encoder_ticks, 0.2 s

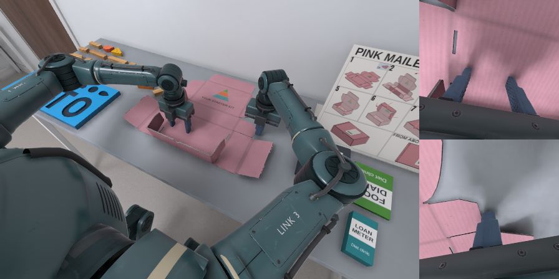R joints 83 30 -86 67 84 -88 37, 577 -207 777, 0 -1 -100, -1 -100 1, 0. L joints 82 22 -89 90 83 -88 67, 472 59 775, 1 0 -100, -1 -100 0, 59. Torso joints 260. Base. Camera 114 -257 1303, 53 29 -80, 46 -89 -1
2988,2389,1065,2805,3001,1047,2473,0,2986,2304,1030,3076,2990,1050,2816,59,260,0,0,2048

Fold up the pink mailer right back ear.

2982,2381,1064,2791,2998,1053,2463,0,2975,2299,1021,3067,2982,1060,2814,60,259,0,0,2048
